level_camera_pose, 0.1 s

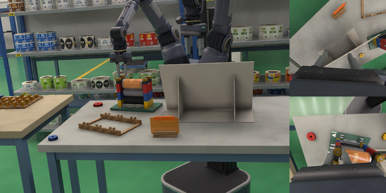R -150 387 1931, 0 100 0, 99 0 -14, 26. L 198 242 1586, 0 100 0, -62 0 79, 66. Base. Camera 565, -2 26 97, 100 8 0
R463597733500600500599500486026 L549560647500600500438500579066 B500500500

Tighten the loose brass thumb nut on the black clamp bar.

R462597733500600500599500487041
